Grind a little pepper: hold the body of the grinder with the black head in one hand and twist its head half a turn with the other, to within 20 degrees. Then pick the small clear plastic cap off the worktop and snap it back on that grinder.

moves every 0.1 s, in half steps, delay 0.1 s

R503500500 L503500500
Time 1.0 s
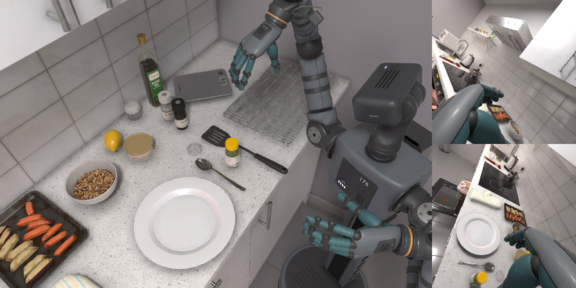C548 R520634429500600500415500448096t515488623i521606624m504606625r487607622l472604602e562640472 L547651338432510573572526564096t515512623i521394624m504394625r487393622l472396602e603716295

E504504
E523520
E550543
E572562
E574564
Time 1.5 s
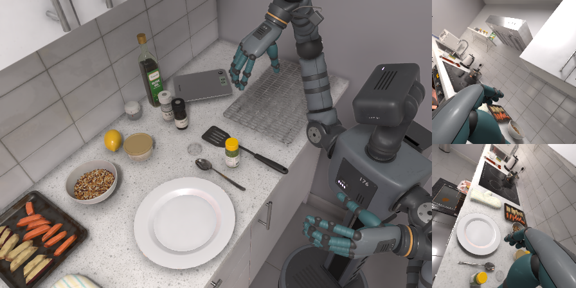C548 R520634429500600500415500448096t515488623i521606624m504606625r487607622l472604602e562640472 L547651338432510573572525564096t515512623i521394624m504394625r487393622l472396602e603716295

E555547
hold
hold
hold
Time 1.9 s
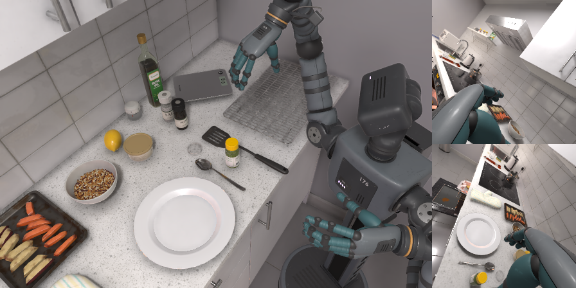C548 R520634428500600500415500448096t515488623i521606624m504606625r487607622l472604602e562640472 L547652338432510573572525564096t515512623i521394624m504394625r487393622l472396602e603716295

hold
hold
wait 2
R503498501 L503498501
R503490501e499490498 L503490501e498492501
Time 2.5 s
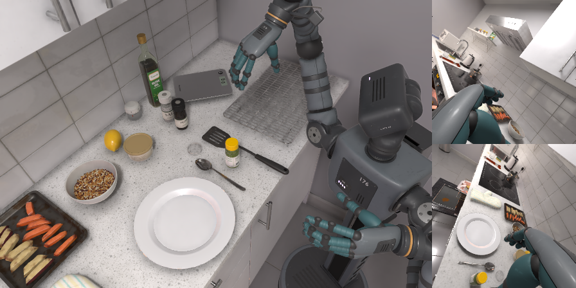C548 R520634429500600500415500448096t515488623i521606624m504606625r487607622l472604602e562640472 L547651338432510573572525564096t515512623i521394624m504394625r487393622l472396602e603716295

R503476501e500476500 L503476501e500478500
R504460501e499462498 L503460501e500462500
R504450501e497454492 L504450501e497452499
R503450501e497454492 L504450501e497450499
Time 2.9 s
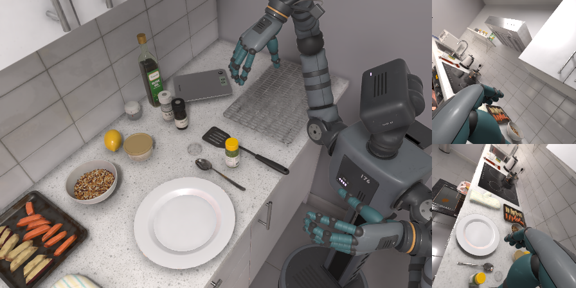C548 R520629429500600500415500448096t515488623i521606624m504606625r487607622l472604602e562635471 L547646338432510573572525564096t515512623i521394624m504394625r487393622l472396602e603711295

R503454501e498456494 L503454501e497454499
R503462501e498460501 L503460501e500464500
R503476501e497470511 L503474501e504478505
hold
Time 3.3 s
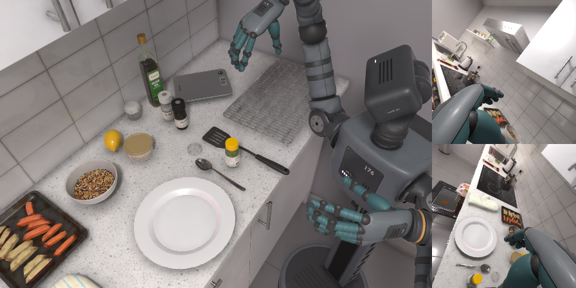C548 R520619429500600500415500448096t515488623i521606624m504606625r487607622l472604602e562625470 L547636338432510573572525564096t515512623i521394624m504394625r487393622l472396602e602700295

hold
hold
hold
hold
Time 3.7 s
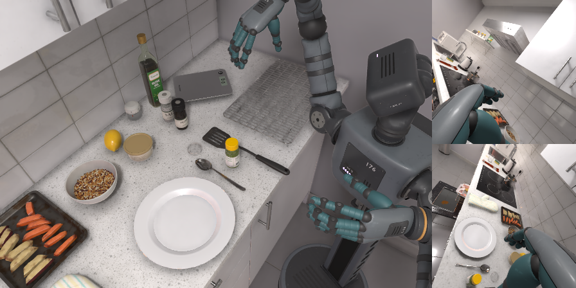C548 R520618429500600500415500448096t515488623i521606624m504606625r487607622l472604602e562624472 L547635338432510573572525564096t515512623i521394624m504394625r487393622l472396602e603700295

hold
hold
Ri501500500r500489501l500498501
Ri502500500m501500500r500458494l502476507
Ri502500500m502500500r502437467l506446496
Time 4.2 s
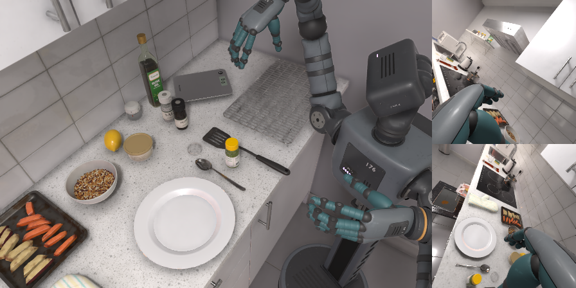C548 R520618429500600500415500448096t515488623i521606624m504606625r487604622l472604603e562624472 L547635338432510573573525564096t515512623i521394624m504394625r487393622l472396602e603700295

Rm502500500r503451448l507440468
Rl505463455
Rl501490466
Rl500500486
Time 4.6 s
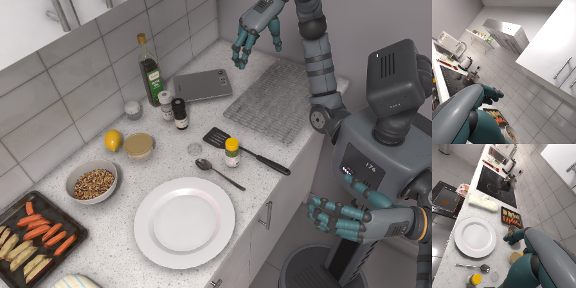C548 R520618429500600500415500448096t515488623i523606624m506606625r490540574l479538576e562624472 L547635338432510573572525564096t515512623i521394624m504394625r487393622l472396602e603700295

Rr500500495l500501494
hold
hold
hold
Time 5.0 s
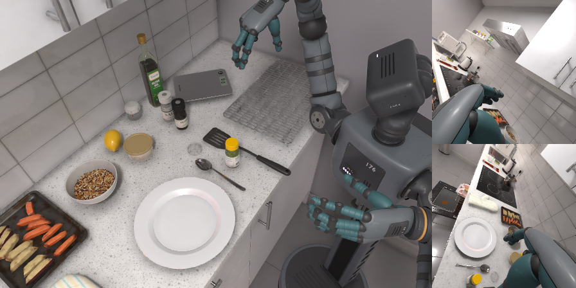C548 R520618429500600500415500448096t515488623i523606624m506606625r490540567l479539560e562624472 L547635338432510573572525564096t515512623i521394624m504394625r487393622l472396602e603700295

R496508508500506500500t500502501i500495501m500498500 L492504509502502499500t500498501i500502501m500502500r500502500l500501501
R486516515501516502500t500507501i500489501m500492500 L480510517501506497500t500493501i500507501m500508500r500508500l500505503
R473528528501526502500t500511501i500487501m500488500 L463516529503508495500t500489501i500511501m500512500r500512500l500508504
R465538535501532502500t500512501i501495500m500488500 L452520539504510492500t500488500i500512500m500512500r500512500l501508504
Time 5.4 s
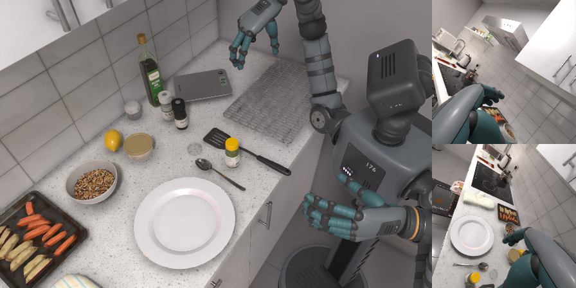C548 R517620431499600500411500455091t515493624i523597626m506601625r490540566l479539560e562625473 L544637341434511575575524562092t515507624i521400626m504399625r488399622l472399604e601700296

R462542538501536502500t500505500i501496500m500495500 L448522545502510493500t500494501i500502500m500501500r500505500
R460540539501536502500i501500500m501500500 L448524547501510491500t500483501i500508501m500504500r500504500l500504502
R462540538501536502500t500508501i500495500m500496500r500501499l500500499 L452526546499510492500t500497500i500501500m500501500r500502500l500501500
R464540537501536504500t500502500i500499500m500498500r500501500 L454530545497508492500t500487499i500507500m500505500l500502501
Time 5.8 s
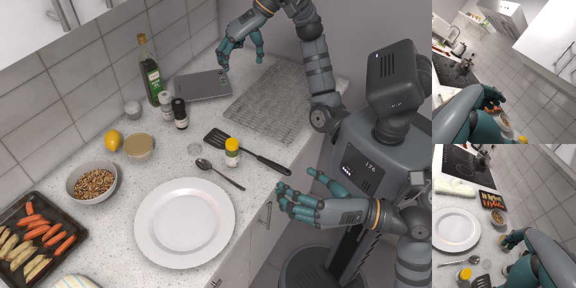C548 R508630439499600501402499480077t515501624i524592626m507594625r490540566l479539560e562629479 L532642351441513580581518556068t515492625i521410626m504407625r488408622l472406608e594702300

R464540537503536503500t500508500i499497500m500496500r500500499 L456532544496506493500t500507499i500498499m500502500
R463540535503538501500t500498499i500501500m500501500r500500501 L458532544493506492500i500498500
R463542535501538502500m500501500l501500501 L458534544491504492500t500508500
R463542535501536504500m500501500 L458536544491504492500
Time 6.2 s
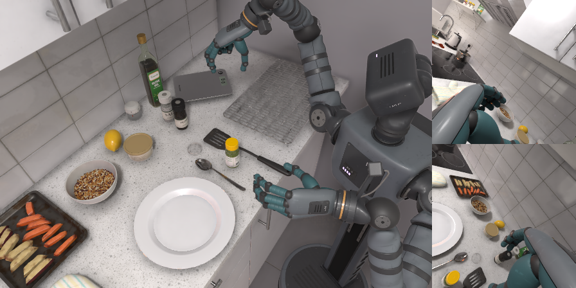C548 R499639447498600503400498509070t515505624i524590626m506591625r490540566l478539559e561632482 L522649361447520582585515551071t515495625i521409626m504410625r488409622l473408608e587703305

R463540535501536504500 L460536545489504493500
R463540535503536501500 L461538542487502494500
R463540535503536501500r500500499 L463540540485502494500
R465540533501536504500 L465542539485502494500
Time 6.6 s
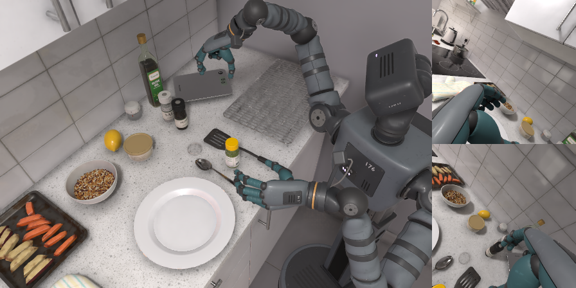C548 R490648456498600504407496536073t515503624i524590626m506591625r490540567l479539560e559634483 L512658371450530581587515548072t515497625i521409626m504410625r488409622l473408608e580703310

R465540535501536504500 L465546539484500497500
R463540535501536502500 L466546539482500497500e484494514
R461540536501538502500 L465548535480500496500e487482504
R463540535503538503500 L466550530478500497500e488476502
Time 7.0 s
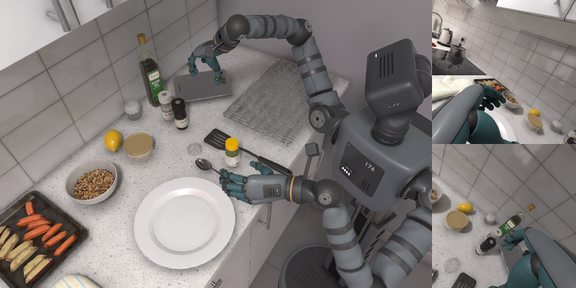C548 R481658464497600505420495560073t515503624i524590626m506591625r490540566l479539560e556635482 L503669379452542577588518545072t515497625i521409626m504410625r488409622l473408608e576703315

R463540535503536503500 L468552530477500499500e487476504
R463540535501536502500 L467550528477500499500e483484512
R463540535501536502500 L468550523475500500500e480492522
R463540535501536504500 L471550520475500500500e482498523
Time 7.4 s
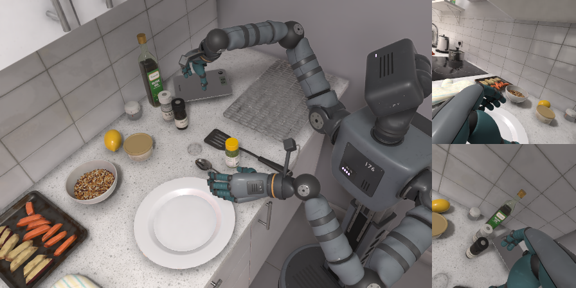C548 R472667472498600507440493580073t515503624i524590626m506591625r490540566l479539560e549634479 L495681386453556568588525541072t515497625i521409626m504410625r488409622l473408608e573698316

R463540535503536503500 L473546515475500502500e485500520
R463540535503536501500 L475542513475500502500e484494520
R463540535501536504500 L479536507479498501500
R463540535501536504500 L487526504485498501500
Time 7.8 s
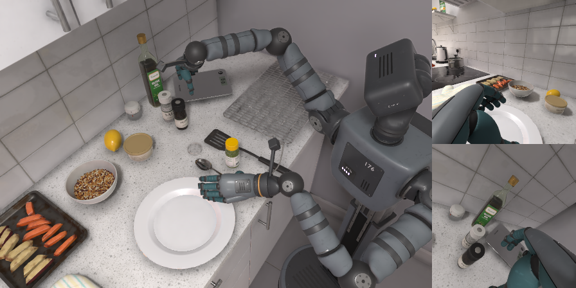C548 R463676480499600509465491593073t515503624i524590626m506591625r490540566l479539560e539636473 L488692389452567556588533535072t515497625i521409626m504410625r488409622l473408608e570698320

R465540535501536504500 L496514501492500501500
R466538532501534504500
R475530525501528502500
R485520518501518502500
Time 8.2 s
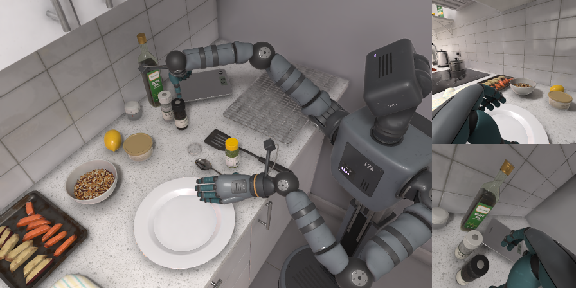C548 R454685488499600510491490599073t515503624i524590626m506591625r490540566l479539560e527642465 L486695389452570552588535534072t515497625i521409626m504410625r488409622l473408608e569698321

R496508508501508502500
hold
hold
hold
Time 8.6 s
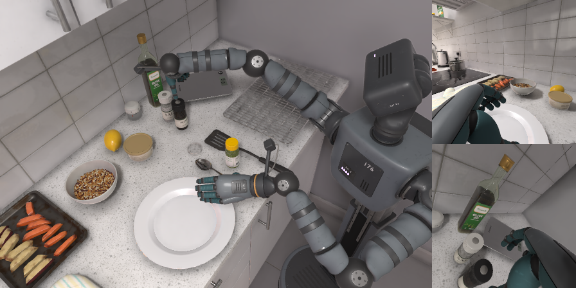C548 R452687489499600510496490599073t515503624i524590626m506591625r490540566l479539560e522646461 L487695389452570553588535534072t515497625i521409626m504410625r488409622l473408608e569698321

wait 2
L504498501
R510498499 L506498500
hold
R508498499500502500500 L506498498
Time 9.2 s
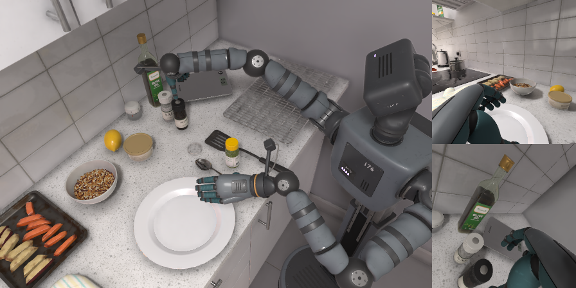C548 R452687489499599510496490599073t515503624i524590626m506591625r490540566l479539560e523645461 L487695389452570553588535534072t515497625i521409626m504410625r488409622l472408608e569698321

hold
hold
hold
hold
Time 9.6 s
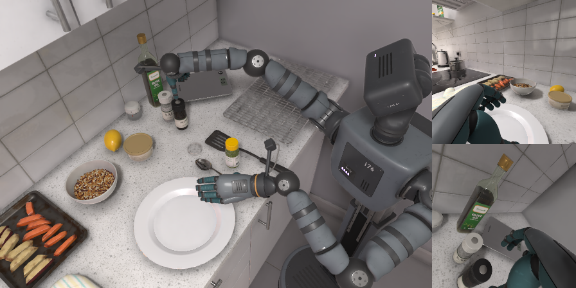C548 R452687489500599510497490599073t515503624i524590626m506591625r490540566l479539560e522645461 L487695389452570553588535534072t515497625i521409626m504410625r488409622l473408608e569698321

R506506500498500501500
R503518501496500499500
R499536504489500499500
R496548506487500500500
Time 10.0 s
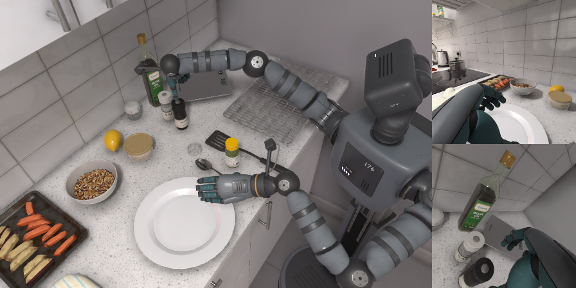C548 R452690490500600508497492600073t515503624i524590626m506591625r490540566l479539560e522646461 L487695389452570553588535534072t515497625i521409626m504410625r488409622l473408608e569698321

R497550505490500501500
R501546502492500501500
R506542500
R508540499
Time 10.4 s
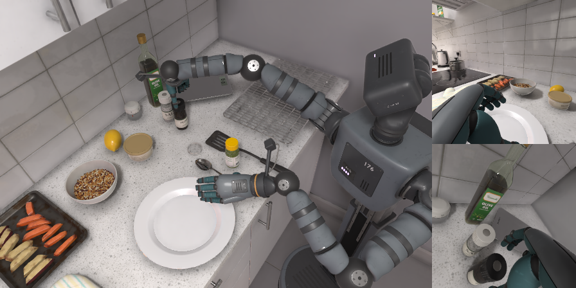C548 R450701490500600500497500600073t515503624i524590626m506591625r490540566l479539560e520651463 L487695389452570553588535534072t515497625i521409626m504410625r488409622l473408608e569698321

R506532500
R506522498
R506510498
hold
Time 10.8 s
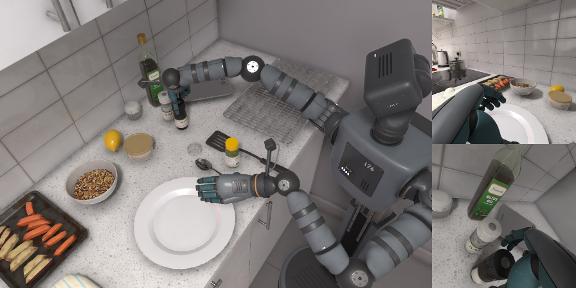C548 R450707490500600500497500600073t515503624i524590626m506591625r490540566l479539560e520653465 L487695389452570553588535534072t515497625i521409626m504410625r488409622l472408608e569698321

hold
hold
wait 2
R508498499
hold
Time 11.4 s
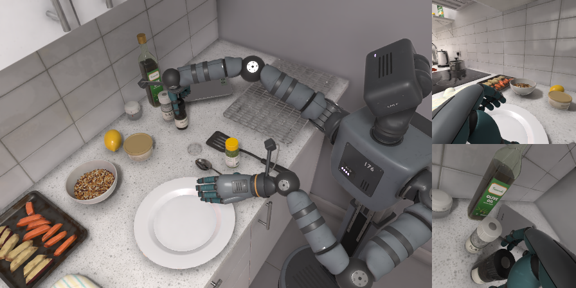C548 R450707490500600500497500600073t515503624i524590626m506591625r490540566l479539560e520653465 L487695389452570553588535534072t515497625i521409626m504410625r488409622l472408608e569698321

hold
hold
hold
Rt500507500i500495500m500494500
Rt500513500i500490500m500489500
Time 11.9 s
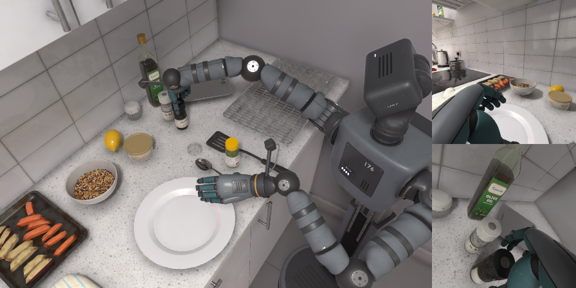C548 R451707490500600500497500600073t515503624i524590626m506591625r490540566l479539560e520653465 L487695389452570553588535534072t515497625i521409626m504410625r488409622l473408608e569698321

Rt500513500i500489500m500488500
Rt500512500i500489500m500488500
Rt500510500i500488500m500488500
Rt500497500m500498500
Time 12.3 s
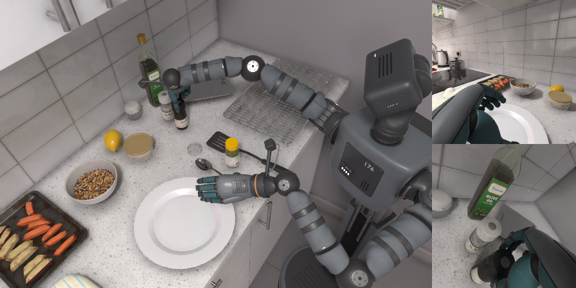C548 R451707491500600500497500600046t515516624i524577626m506577626r490540566l479539560e520653465 L487695389452570553588535534072t515497625i521409626m504410625r488409622l473408608e569698321

R506498498t501511498i499495499m500495498r500500499l500500499
Rt502526494i498492497m500491496r500500497l500500497
Rt503537490i498487496m499486495
Rt503534491i498485497r500500497l501500497
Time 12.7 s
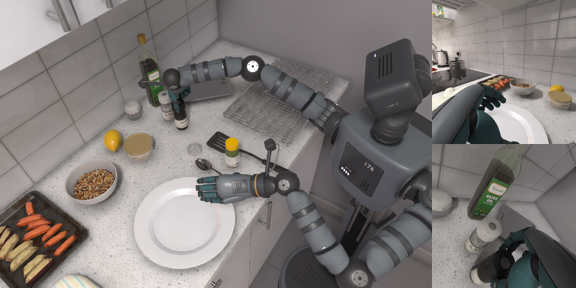C548 R450707490500600500497500600044t515517624i524576625m506576625r490540564l479539558e520653465 L487695389452570553588535534072t515497625i521409626m504410625r488409622l472408608e569698321

R506490500t503534490i498482496m499482495r500500497l501501497
R506478500m500482495
R509462491498500501500r500500497l500500498
R515450476494500502500l500500498
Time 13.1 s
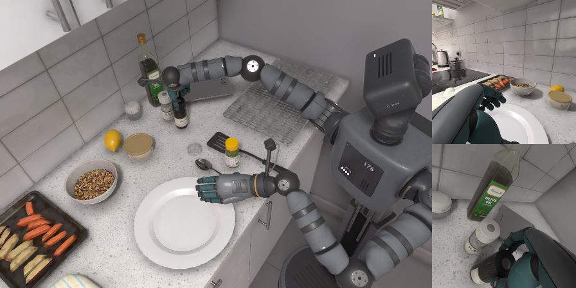C548 R450705490500600500497500600042t516518624i524575625m505576625r491540561l479540555e520653465 L487695389452570553588535534072t515497625i521409626m504410625r488409622l472408608e569698321

R524454452490502501500t502530492i498485497m500483495r500500497l500500498
R533472423484502501500t502532491l500501498
R540486406477502501500t502534489i498484496m500482494r499501498e521472506
R544492403475504502500l500501499
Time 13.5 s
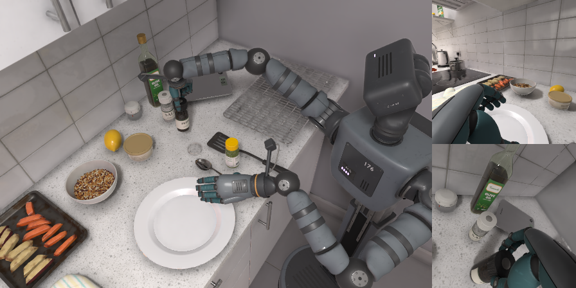C548 R455697477499599490498510599042t516518624i524575625m505576625r491540558l479540552e524647466 L487695389452570553588535534072t515497625i521409626m504410625r488409622l472408608e569698321

R544492403477504501500l500501499
R542492404477504501500t502533490r500501499
R542492404475502502500
R541492402475502502500
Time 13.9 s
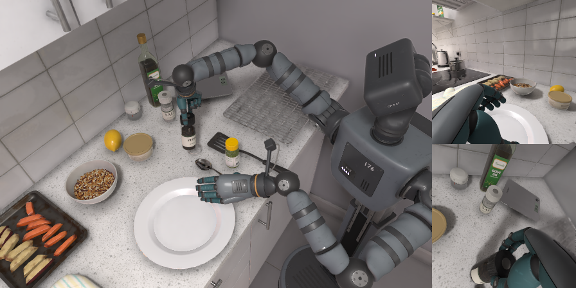C548 R463696456497596473500527596042t516518624i524575625m505576625r490541556l478541551e529642468 L487695389452570553588535534072t515497625i521409626m504410625r488409622l472408608e569698321

R541492402475504502500t501533490m501482494r500502499
R541492402475504502500
R539492403475502502500
R540492404475502502500
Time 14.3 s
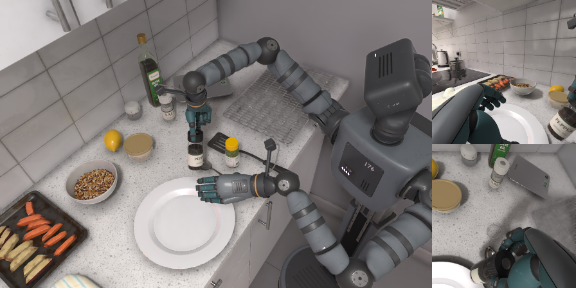C548 R471694434494590457502543590042t515518624i524574625m506576625r490543556l478542551e531640468 L487695389452570553588535534072t515497625i521409626m504410625r488409622l472408608e569698321

R539494407475504502500 L501502504
R537494414477504501500 L497506509498500501500
R529494429481502500500 L490512520
R520496453487500500500 L482520529496500501500
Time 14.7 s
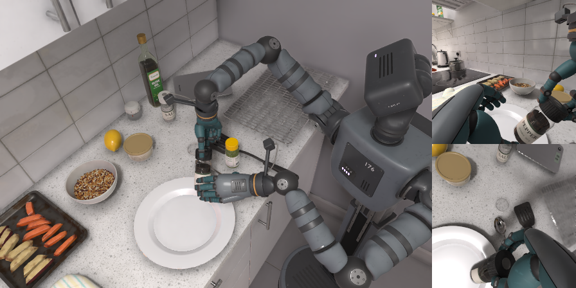C548 R479693414492582443503557582042t515518624i524574625m506576625r490543556l478542551e531638467 L486696390452571552587535533072t515497625i521409626m504410625r488409622l472408608e568698322

R513498477494500500500 L479524537494500502500e482498534
R508498491 L479524539494500502500e480486530
R506496498498500501500 L484520533496500501500e482478523
R504496499 L488514521e487486519
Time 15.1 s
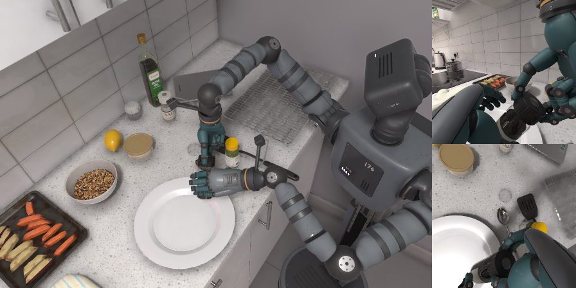C548 R480693409492580440504560580042t515518624i524574625m506576625r490543556l478542551e531637465 L481701398452572550587537532072t515497625i521409626m504410625r488409622l472408608e564697329

L495506510498500501500e492492513
R504498499 L501502504e496492506
Le499498503
hold
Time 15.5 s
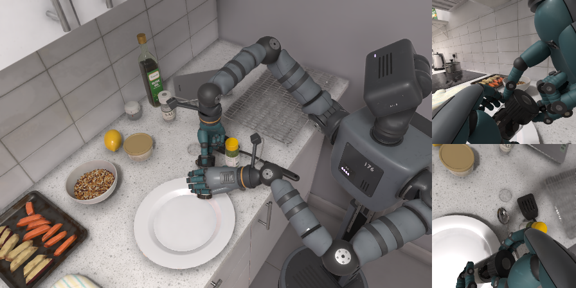C548 R480692409492579440504561579042t515518624i524574625m506576625r490543556l478542551e531638465 L479703401451572549587537532072t515497625i521409626m504410625r488409622l473408608e563694331

hold
hold
hold
R503498501
hold
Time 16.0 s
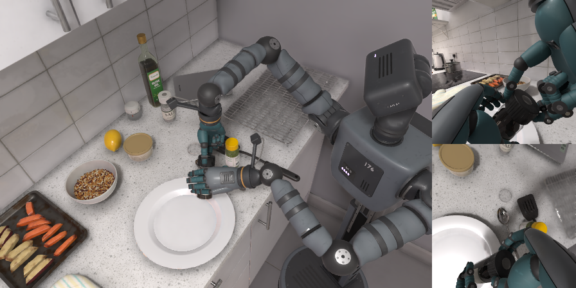C548 R480692409492579440504561579042t515518624i524574625m506576625r490543556l478542551e531638465 L479703400451573549587537532072t515497625i521409626m504410625r488409622l472408608e563695331

hold
R504498499
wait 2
Lt500498500i500501500m500503500r500503500l500503501
Lt500493500i500506500m500508500r500508500l500508501
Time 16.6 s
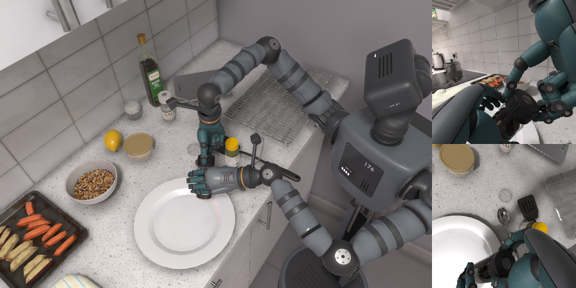C548 R480692409492579440504561579042t515518624i524574625m506576625r490543556l478542551e531638465 L479703400451573549587537532072t515497625i521409626m504410625r488409622l472408608e563695331

Lt500489500i500510500m500512500r500512500l500512501
Rt503534490i498484497 Lt500489500i500510500m500512500r500512500l500511500
Lt500490500i500510500m500512500r500512500l500510500
Lt500503500i500512500m500512500r500512500l500510500
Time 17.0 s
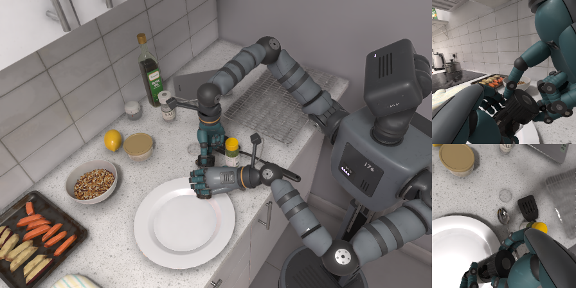C548 R480692409492579440504561579042t515518624i524574625m506576625r490543556l478542551e531638465 L479703401451573549587537532052t515487625i521418626m504421625r488421622l473420610e563695331

Li500513500m500500499r500511500l500510500
Lt500494499i500503499m500501499r500501500l500502500
R504498499498500501500 Lt500476497i500504498m500502499r500499500
Lt501463492i500510497m500508498
